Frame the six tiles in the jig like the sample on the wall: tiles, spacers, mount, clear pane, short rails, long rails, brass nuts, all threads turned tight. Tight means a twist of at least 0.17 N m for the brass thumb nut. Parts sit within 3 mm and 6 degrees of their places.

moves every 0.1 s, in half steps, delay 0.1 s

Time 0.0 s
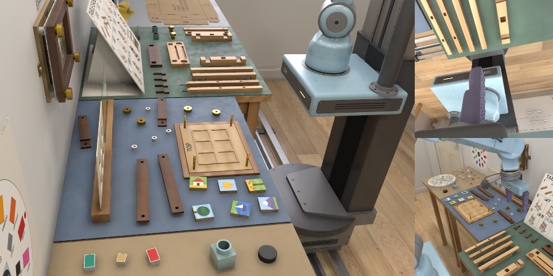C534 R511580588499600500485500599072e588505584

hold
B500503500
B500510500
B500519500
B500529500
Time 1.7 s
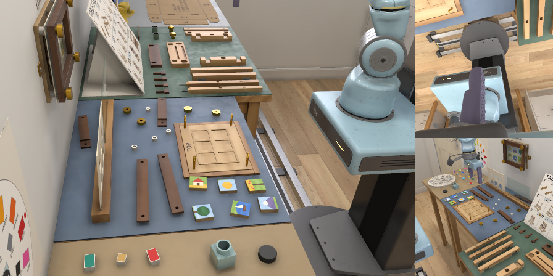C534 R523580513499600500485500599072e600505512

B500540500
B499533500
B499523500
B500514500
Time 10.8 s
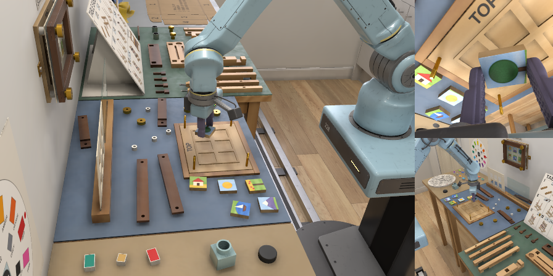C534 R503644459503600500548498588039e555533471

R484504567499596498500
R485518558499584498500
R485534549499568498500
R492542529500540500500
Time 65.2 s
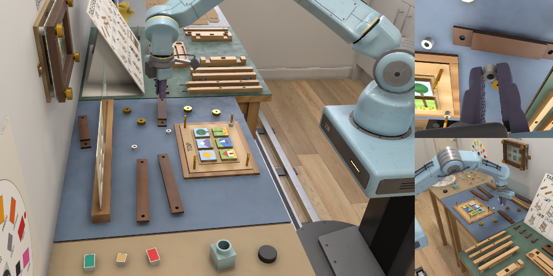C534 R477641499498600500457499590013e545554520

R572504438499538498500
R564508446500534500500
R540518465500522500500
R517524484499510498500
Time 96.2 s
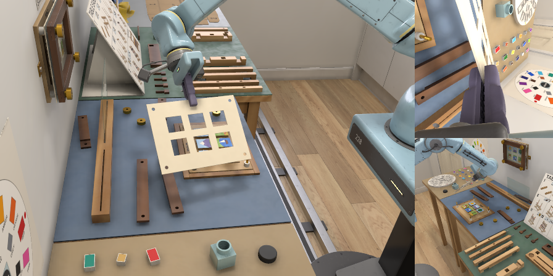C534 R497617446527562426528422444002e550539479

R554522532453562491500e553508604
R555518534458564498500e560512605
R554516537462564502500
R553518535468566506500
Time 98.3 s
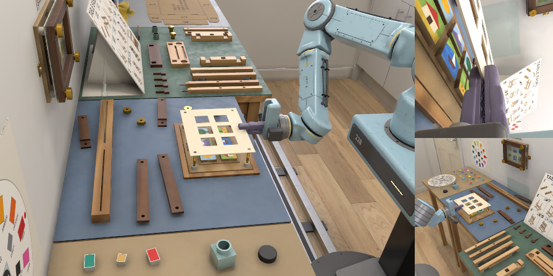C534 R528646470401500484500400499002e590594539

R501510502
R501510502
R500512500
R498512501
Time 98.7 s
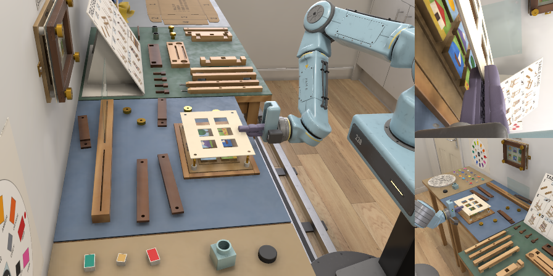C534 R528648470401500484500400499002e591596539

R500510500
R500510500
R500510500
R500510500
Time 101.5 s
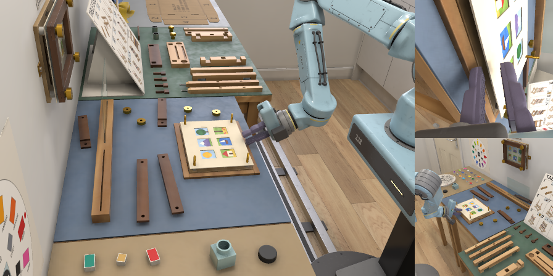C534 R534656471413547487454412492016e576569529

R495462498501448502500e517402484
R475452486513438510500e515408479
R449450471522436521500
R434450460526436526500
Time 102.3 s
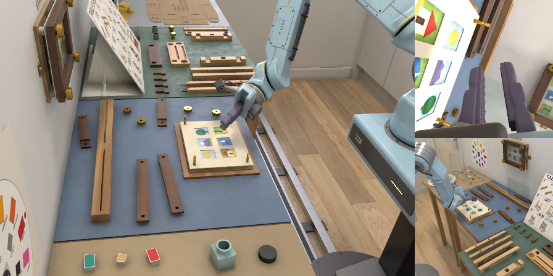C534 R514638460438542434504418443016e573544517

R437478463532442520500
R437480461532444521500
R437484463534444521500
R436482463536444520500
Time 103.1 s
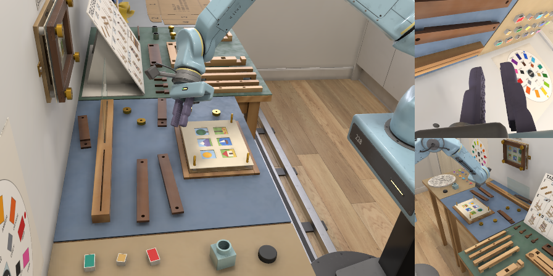C534 R486629444484570431575463445016e553536484

R439476466544450519500
R438476469546450518500
R438478469547452520500
R437476467549452521500
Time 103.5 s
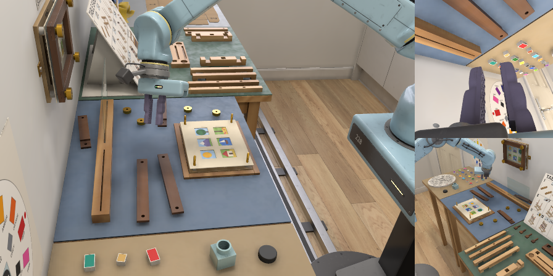C534 R472623436496589455595490471016e546537463

R438474469549454521500
R442476469547458520500
R451476475542464518500
R467482481530474511500
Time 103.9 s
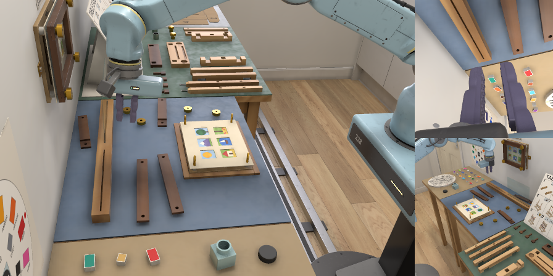C534 R459617429491599487599510504016e542543443

R480490489518484508500
R490498496508492503500
R497498499503498501500
hold
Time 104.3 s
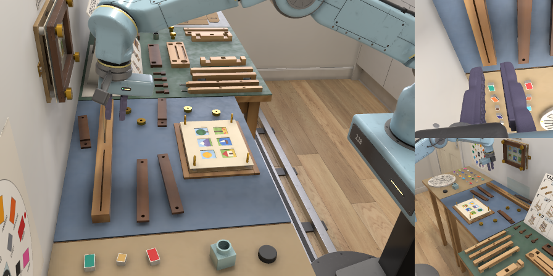C534 R456615427487599498598513516016e541547436

hold
hold
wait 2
R499502503
hold
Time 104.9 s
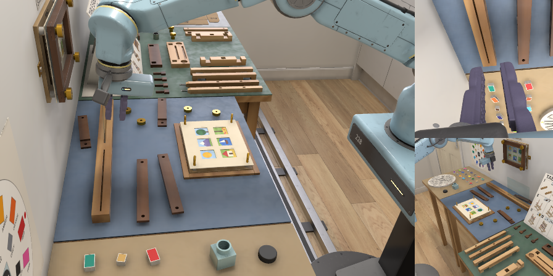C534 R456615427487599498598513516016e541546436

hold
hold
B500497500
B500489500
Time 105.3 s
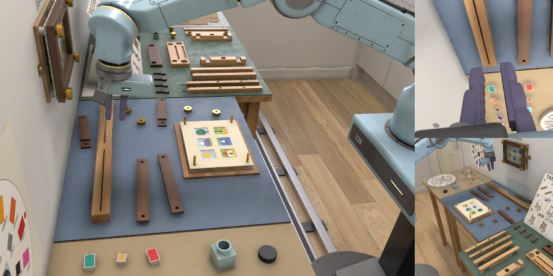C534 R455615428487599498598513516016e541547436

B500477500
B500465500
B501454500
B501446500
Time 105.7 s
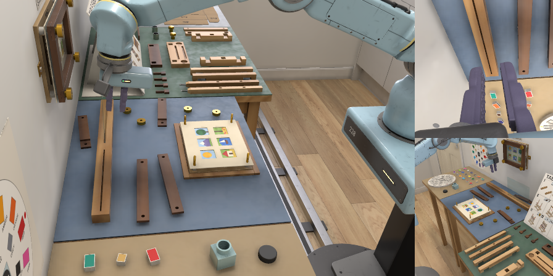C534 R454615439487599498598513516016e540547445

B500441501
B501440501
B501441500
B500445500
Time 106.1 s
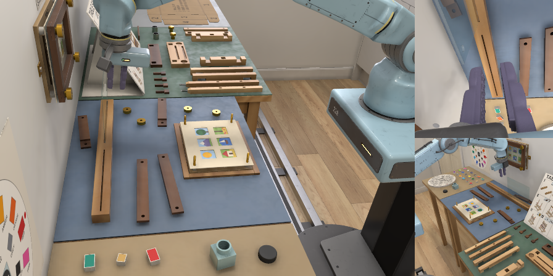C534 R449615464487599498598513516016e535547470

B501450500
B501459500
B500469500
B500481500
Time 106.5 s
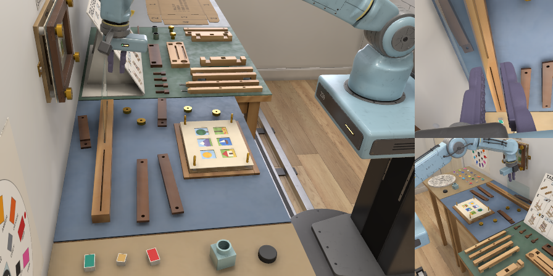C534 R446615485487599498598513516016e532547492

hold
hold
hold
hold
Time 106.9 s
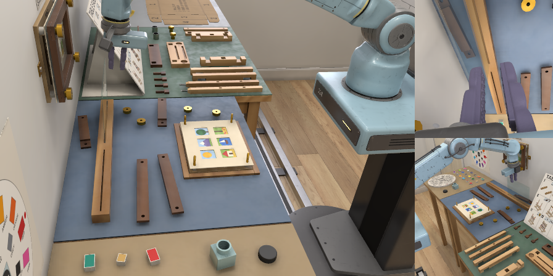C534 R446615487487599498598513516016e531547496

hold
hold
R497500499
R481498495
R466496490499500498500
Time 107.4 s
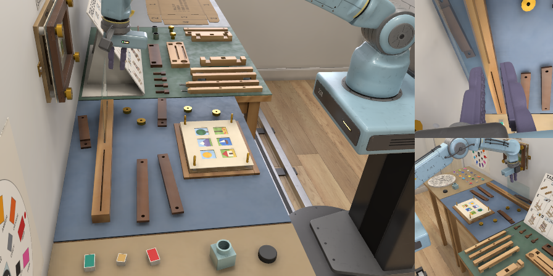C534 R445615488487599498598513516016e531547496

R466510490
R475522493
R488528496
R493530499
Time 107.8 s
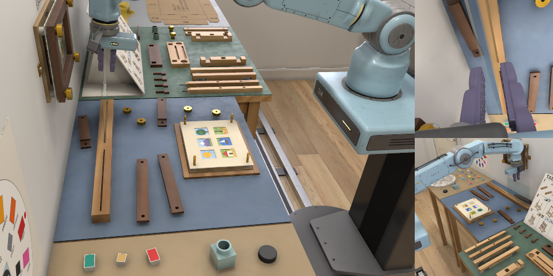C534 R439617486488599498598512516016e526562495

R497528499
R497524499
R498514501
hold
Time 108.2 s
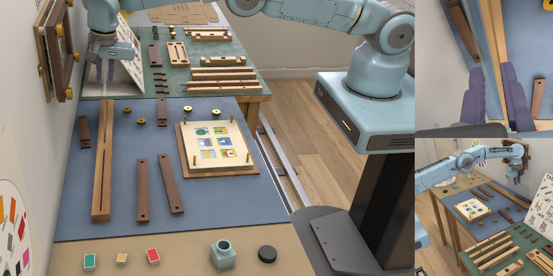C534 R438622486488599498598512516016e525566495

R500500500502500499500
R500498500502500499484
R499500498
hold
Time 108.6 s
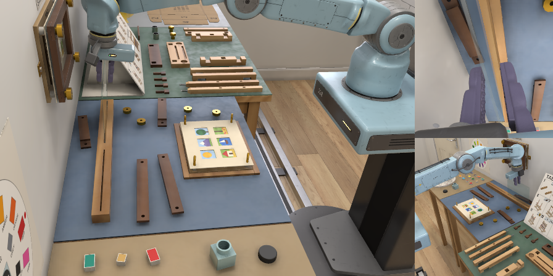C534 R438623486488599498598512516016e525568495

hold
hold
hold
R497494499
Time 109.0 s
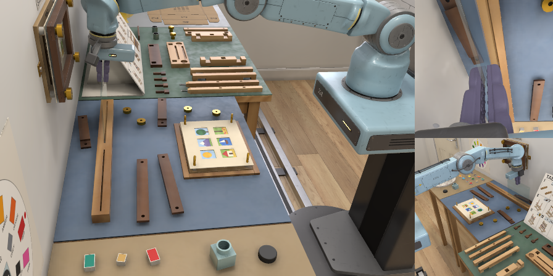C534 R438623486489599499598511516004e524568495

R496488500499500503500
R496480500
R498474501
R504472500
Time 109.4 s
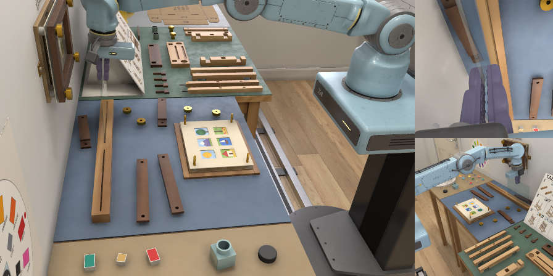C534 R438621486490599498598510516004e524568495

R510472503
R521474504
R533480506
R540486508
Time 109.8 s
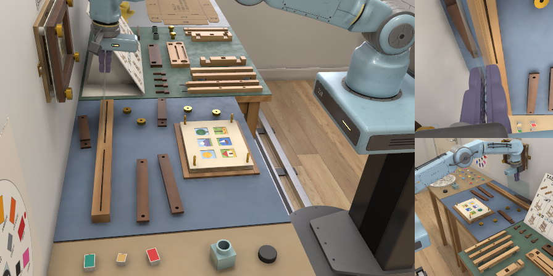C534 R441616486489599498598512516003e527557495

R537494507
R527498504
R516498502
hold
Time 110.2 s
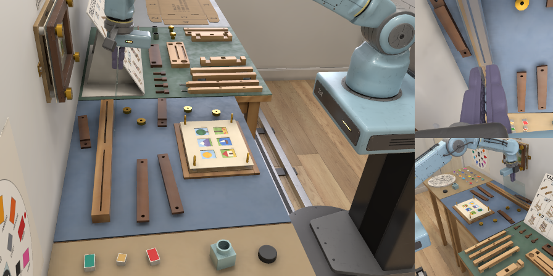C534 R449614487488599498598512516003e533543496

hold
hold
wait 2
R501498497
hold
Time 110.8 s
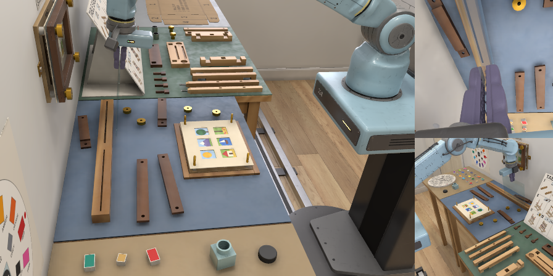C534 R449614487489599498598512516003e533542496

hold
R500500500
hold
B500501500
B500507500
B500518500
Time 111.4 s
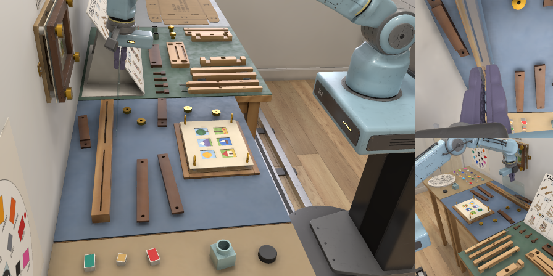C534 R449614487489599498598512516003e533542496

B500531500
B499542500
B499551500
B500557501
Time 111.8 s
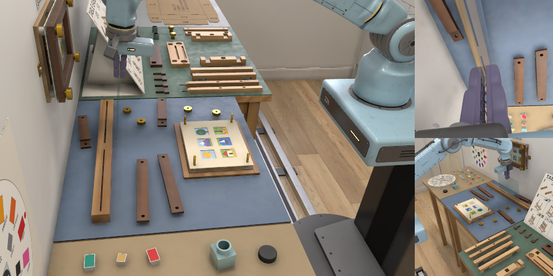C534 R452614472489599498598512516003e535542484

B499560501
B499561500
B500559500
B499553500
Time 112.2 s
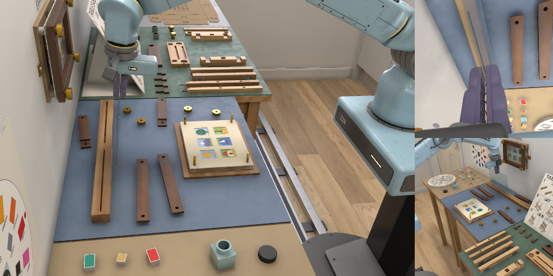C534 R456614446488599498598512516003e539542458

B499545501
B500536500
B500525500
B500513500
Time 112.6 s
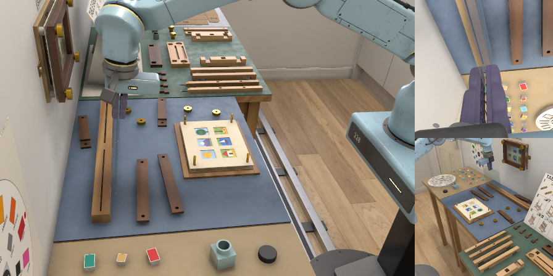C534 R459615427489599498598512516003e543542437

hold
hold
hold
hold
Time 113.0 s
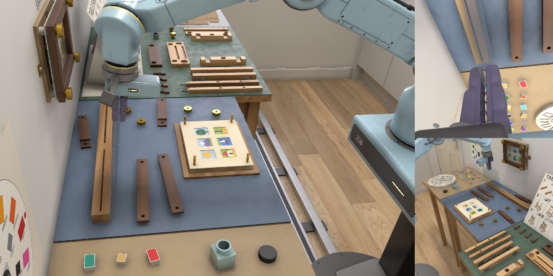C534 R459614426489599498598512516003e543542434

hold
hold
R514490507500514494500
R528480515498526486500
R535474518498534484500
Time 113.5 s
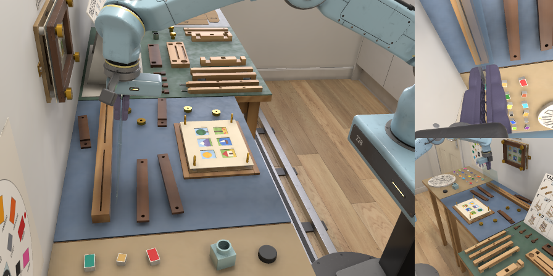C534 R461613426492600498599508509003e543542434

R540474518498538479500
R554472528495548472500
R571474536491558467500
R579484539485560463500
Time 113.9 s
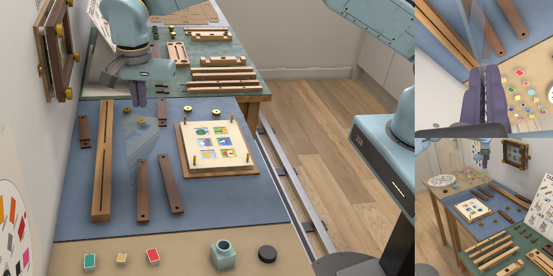C534 R472608431509599495597490476003e546537435

R578496538481558463500
R574510533473558461500
R570520530468558463500
R563528528462560466500
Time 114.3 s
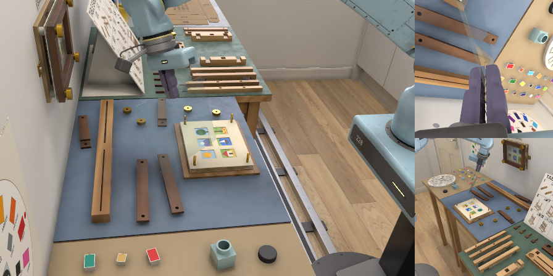C534 R489608439528591470571459443003e549531444

R558532526459560467500
R555534525454560471500
R548534524453558476500
R545530525451558481500
